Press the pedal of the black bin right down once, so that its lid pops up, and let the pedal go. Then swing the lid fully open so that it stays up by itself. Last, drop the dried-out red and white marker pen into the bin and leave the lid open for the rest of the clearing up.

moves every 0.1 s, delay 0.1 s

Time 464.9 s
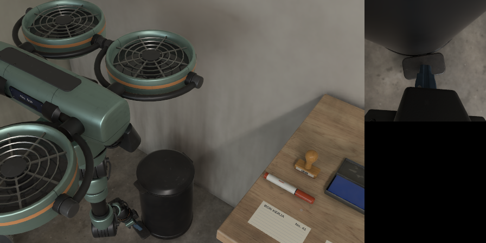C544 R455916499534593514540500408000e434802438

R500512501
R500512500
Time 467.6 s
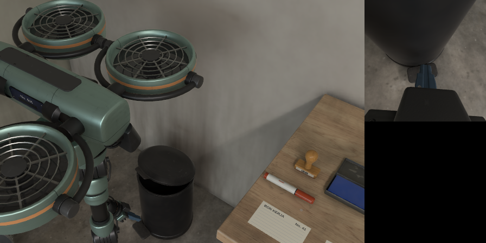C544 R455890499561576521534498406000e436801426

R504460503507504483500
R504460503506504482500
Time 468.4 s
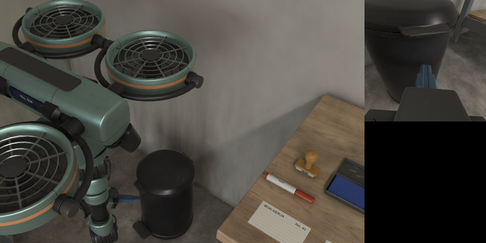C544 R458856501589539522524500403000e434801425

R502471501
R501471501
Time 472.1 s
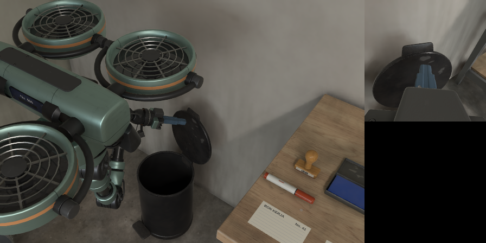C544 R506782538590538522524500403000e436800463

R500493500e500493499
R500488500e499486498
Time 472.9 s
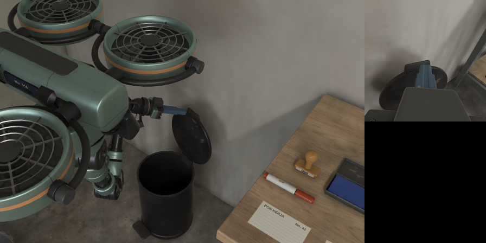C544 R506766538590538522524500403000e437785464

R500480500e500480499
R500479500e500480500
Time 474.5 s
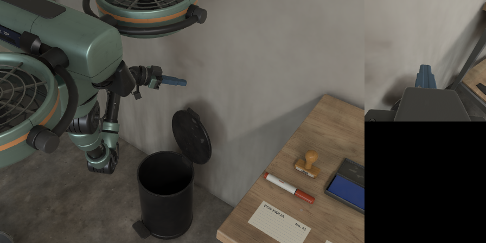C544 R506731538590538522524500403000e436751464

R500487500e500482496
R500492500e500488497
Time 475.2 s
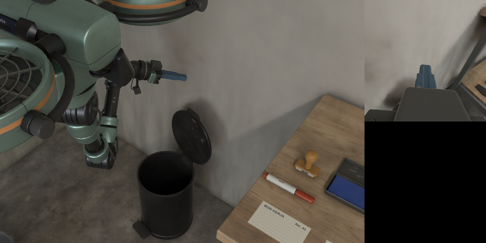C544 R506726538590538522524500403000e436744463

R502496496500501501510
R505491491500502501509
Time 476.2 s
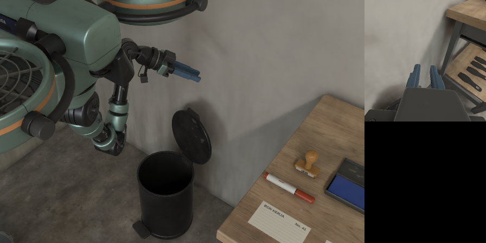C544 R518703510586551504501505400019e445737477

R518469463501509505500e509476535
R518471462501509505504e505471537
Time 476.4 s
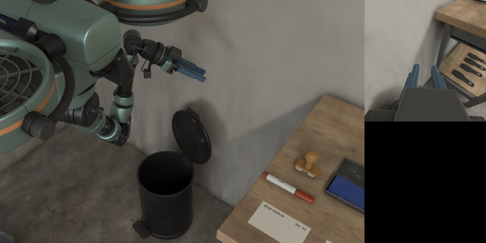C544 R521696501584554499494506400023e448732484

R518477460501509505500e503469535
R519483458501510506504e503469532
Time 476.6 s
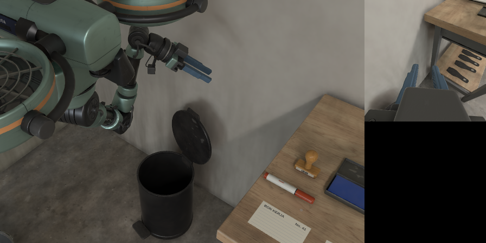C544 R525691492581558494487507401027e449725492

R521490455500510506500e504469527
R522497454500509505504e505470522
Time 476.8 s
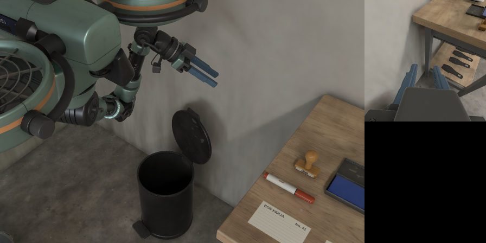C544 R529688482577562488480507402031e450717499

R522500453500509505500e507468521
R522500452500509505503e512464519
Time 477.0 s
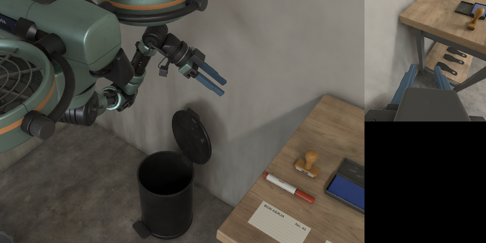C544 R533688471574566484473507404035e452710503

R522501452501509505500e524469510
R522501452501509505504e535477499
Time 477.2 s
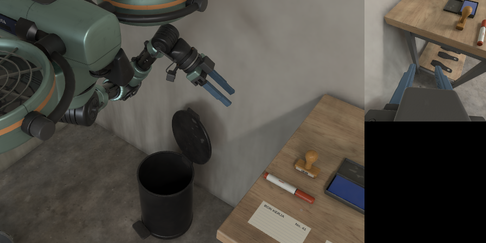C544 R537689461570569480467507406038e457703506

R522500452500510505500e540480492
R522500453500510506504e541480488
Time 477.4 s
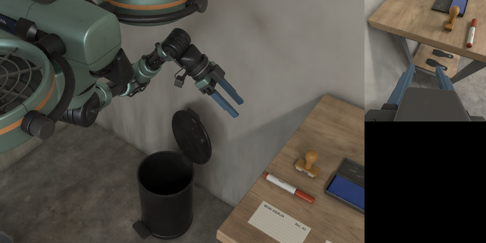C544 R542689450565572476460506409042e466698504

R522501453500509505500e540481484
R522501452501509505504e538482481
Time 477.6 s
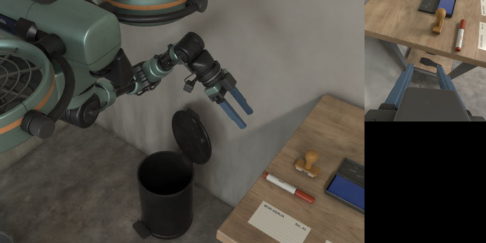C544 R546689439560575472453504412046e475694500

R522501453501509505500e538482476
R521501454501509505500e534483476
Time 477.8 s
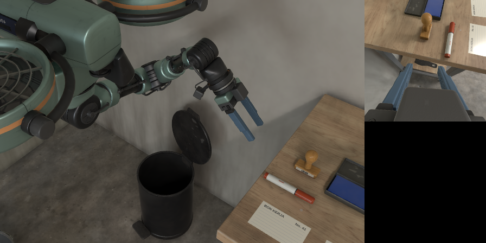C544 R551689428554578469447503415050e483689494

R519501458500508505500
R516500464500506504500
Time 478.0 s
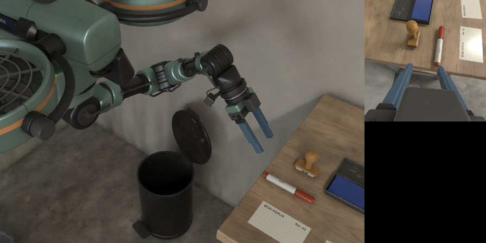C544 R554690418549581466442501419050e490686488

R511500475500504502500
R507500485500503501500
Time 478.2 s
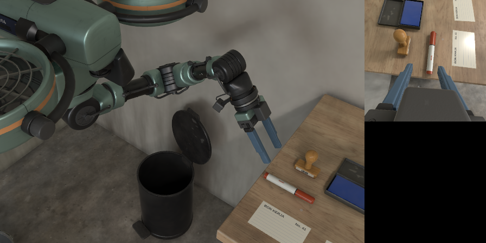C544 R557690412546582465439500421050e494684484

R503499493
hold
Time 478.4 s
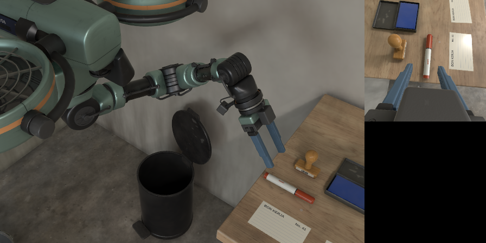C544 R558690411545582464438500422050e495683483

hold
hold
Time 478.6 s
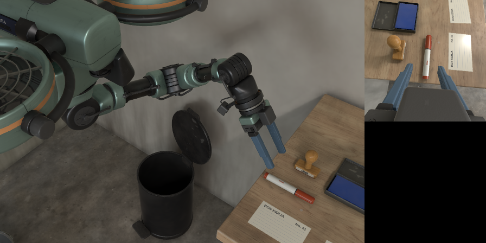C544 R557690410545582464438500422050e495683482

R502503499500500500497
R504507497500500500495
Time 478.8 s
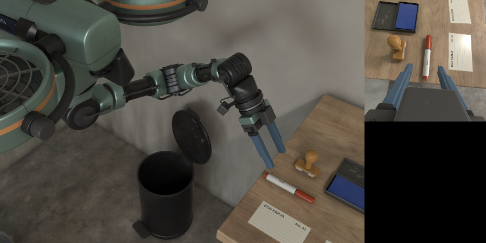C544 R558690410545582464438500422047e495683482

R506513494
R509518491500501500496
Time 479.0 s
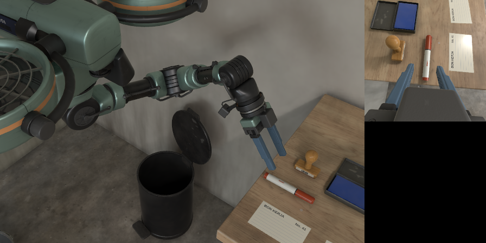C544 R559693409545582464438500422045e495685481

R511521489
R511522489500501500497e502507494
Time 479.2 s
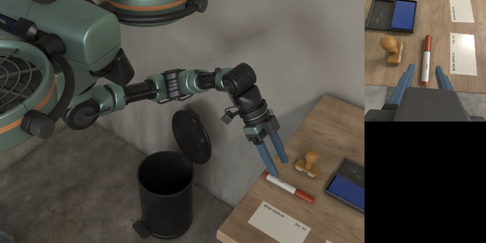C544 R561697406544582464437500422041e496687480

R510520490
R509517492
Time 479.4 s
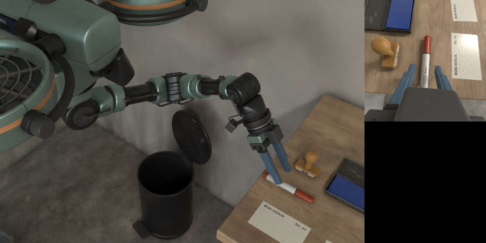C544 R564702404544582463437500423038e496689478

R507514494
R506510496
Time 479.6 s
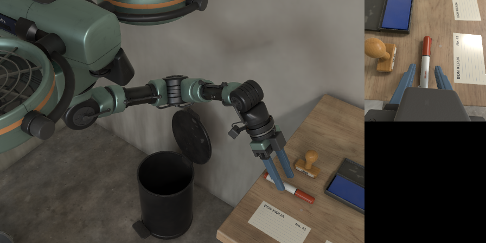C544 R565705402544582463437500423038e496690477

R503506497
R502503498
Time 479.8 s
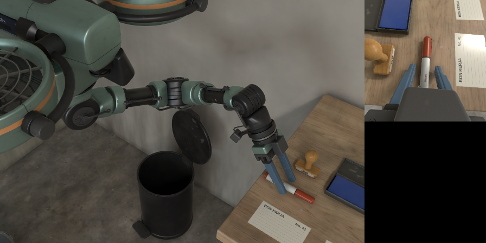C544 R566707402544582463436500423038e496691477

hold
hold
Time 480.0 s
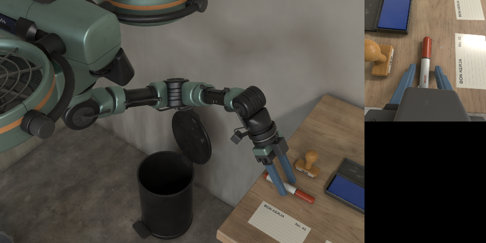C544 R566707401544582463437500423038e497691476

R500500500500500500462
hold
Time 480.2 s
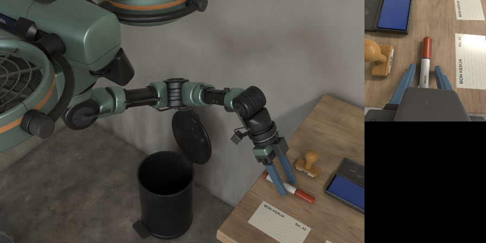C544 R566707401544582463437500423037e497691476

hold
hold
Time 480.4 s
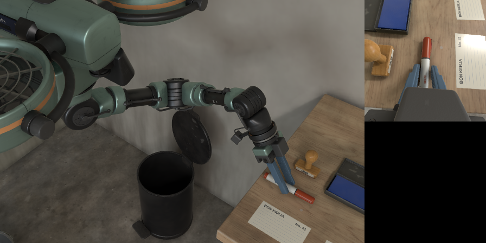C544 R566707401544582463437500423016e497691476

hold
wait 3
R499496502
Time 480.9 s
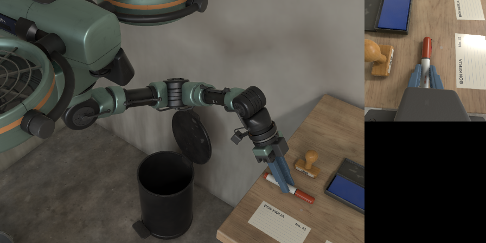C544 R566707401544582463437500423015e497691476

R496491503
R493484505
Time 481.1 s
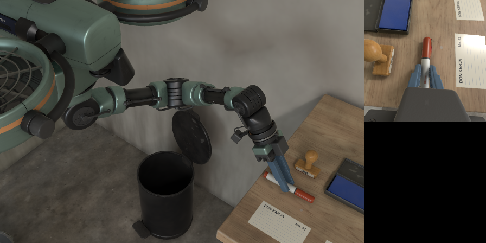C544 R565705402544582463437500423015e497690477

R490478508
R486474513501500501500
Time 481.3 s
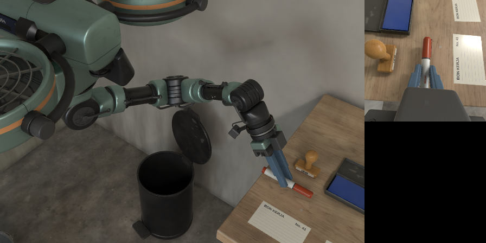C544 R563700404544582463437500423015e496688478

R481475518502500501500e495486513
R476481526503499502500e490489518
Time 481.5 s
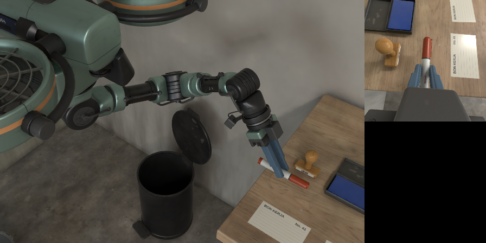C544 R560695408544583465437501423015e496685481

R472489533504499503500e486494520
R470493539504499504500e479491527
